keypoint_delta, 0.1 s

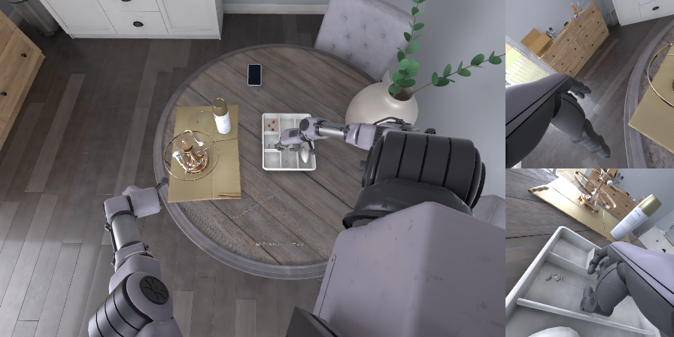R 156 951 477, 1 100 0, -98 0 21, 13, tips 15 27 108, 23 65 109, 5 44 74, -11 40 66, -27 38 59. L -384 812 206, 0 100 0, 91 0 -41, 96, tips 15 12 123, 26 -105 124, 5 -106 125, -16 -106 122, -40 -102 103. Base. Camera 983, 0 93 37, 100 0 0

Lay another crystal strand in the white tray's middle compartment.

R500489501504500499496500501t500499500i500499500m500500499r500500501l500500500 L500500500 B500500500
